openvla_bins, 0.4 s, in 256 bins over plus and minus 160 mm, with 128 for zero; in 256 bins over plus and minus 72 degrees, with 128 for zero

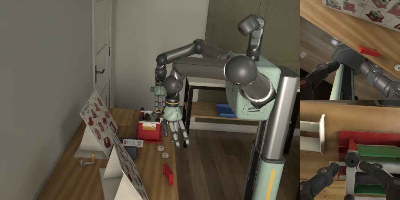R 55 40 2024, -6 93 35, 9 35 -93, 31, tips 0 -26 144, 23 103 129, 0 22 146, -23 103 129. L 84 155 1313, -4 93 35, -47 -33 82, 34, tips 0 27 145, 23 -103 129, 0 -25 147, -23 -103 129. Base. Camera 909, 6 -93 -35

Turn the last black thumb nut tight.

128 136 130 128 128 128 66 128 128 128 128 128 128 128 128 128 128 128 128 128 128 128 128 128 128 67 128 128 128 128 128 128 128 128 128 128 128 128 128 128 128
